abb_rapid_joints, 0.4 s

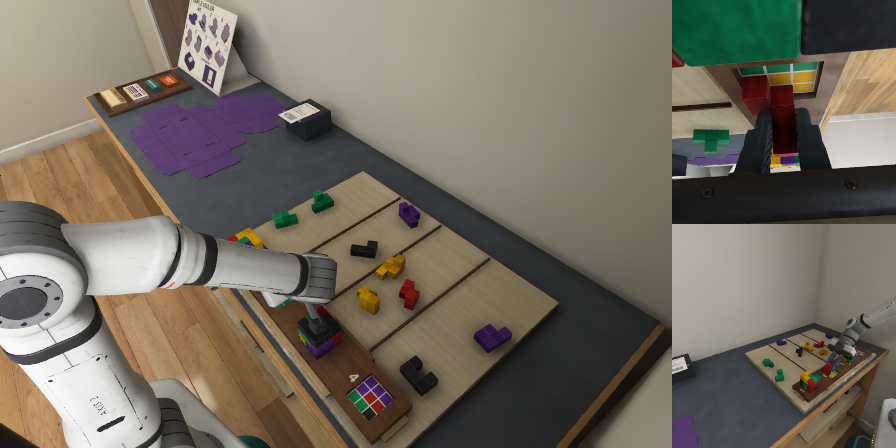R joints 16 -1 136 54 62 53, 403 64 68, 17 69 -71, -97 23 0, 18. Torso joints 289. Camera 89 -397 725, 54 49 -69, 62 -78 -6
MoveAbsJ [16.3,-1.1,136.1,53.5,61.7,53.0], vmax, fine, tool0;
g_MoveTo 18.5;
Set_torso [289.4];

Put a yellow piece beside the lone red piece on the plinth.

MoveAbsJ [17.2,-1.6,135.6,52.7,62.8,53.4], vmax, fine, tool0;
g_MoveTo 33.5;
